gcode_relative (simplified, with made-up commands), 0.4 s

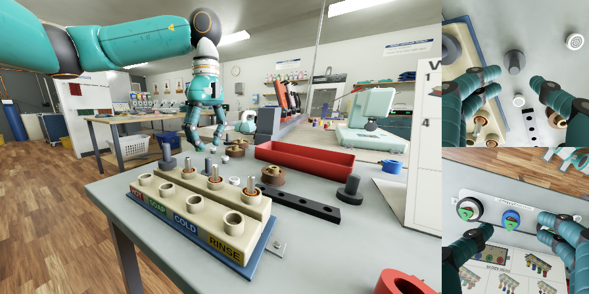R 361 -291 242, 1 0 -100, -52 86 0, 49, tips 0 -34 146, 12 33 147, -12 33 147. L 392 351 96, 0 -1 -100, 100 -5 0, 32, tips 0 25 145, 12 -24 147, -12 -24 147. Base. Camera 172 68 185, 66 70 -28, 73 -68 0

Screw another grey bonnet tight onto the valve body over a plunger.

T1 G91 G1 X0.0 Y0.0 Z0.0 A0.0 B0.0 C0.0 S50.0
T2 G91 G1 X0.4 Y-0.2 Z-6.8 A0.0 B0.0 C0.0 S32.1
